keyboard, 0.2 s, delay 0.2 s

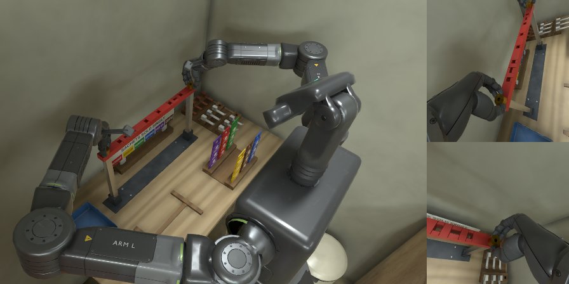R 9 814 1013, 1 100 0, -61 0 79, 19, tips 15 30 124, 24 65 126, 6 62 124, -10 42 57, -22 41 51. L -243 812 661, 0 100 0, 14 0 -99, 20, tips 16 -29 124, 24 -63 126, 6 -65 125, -9 -41 57, -21 -40 52. Base. Camera 1127, 8 74 66, 99 -11 0

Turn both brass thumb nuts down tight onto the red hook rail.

R> w1 e19 x15 thumb 0 -1 1 ring -1 1 -1 L> e18 x15 thumb 0 1 1 index 1 -1 1 middle 0 -1 1 ring 0 -1 -1
